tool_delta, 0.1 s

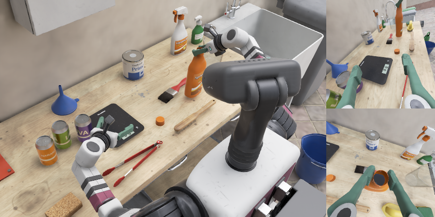R 186 820 1233, -57 65 51, 66 0 75, 30. L -137 901 854, 28 33 90, 95 0 -30, 100. Camera 1080, 3 69 72, 100 -4 0

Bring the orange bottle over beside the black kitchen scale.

R510487489500500500491 L500501498500500500500
